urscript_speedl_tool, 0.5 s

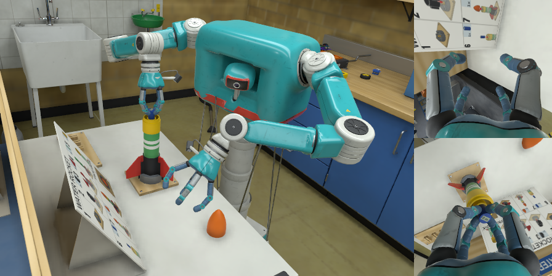R -140 475 1016, 7 97 -23, -56 -16 -82, 17, tips 0 -13 123, 15 0 123, 0 18 123, -16 0 122. L -16 539 666, -53 77 -35, 7 45 89, 80, tips 0 47 123, 47 0 123, 0 -46 123, -47 0 123. Base. Camera 1512, 4 48 87, 100 -9 0

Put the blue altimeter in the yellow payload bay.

speedl(in_tool([-0.001, -0.001, 0.007, 0.00, 0.00, 0.00]), a=5) # right
rq_move(250) # right
set_thumb([0.000, 0.000, 0.000]) # right
set_index([0.000, 0.000, 0.002]) # right
set_middle([0.000, 0.000, 0.000]) # right
set_ring([0.000, 0.002, 0.001]) # right
speedl(in_tool([0.000, 0.000, 0.000, 0.00, 0.00, 0.00]), a=5) # left
rq_move(94) # left
set_thumb([0.000, 0.000, 0.000]) # left
set_index([0.000, 0.000, 0.000]) # left
set_middle([0.000, 0.000, 0.000]) # left
set_ring([0.000, 0.000, 0.000]) # left
set_base([0.000, 0.000, 0.000])
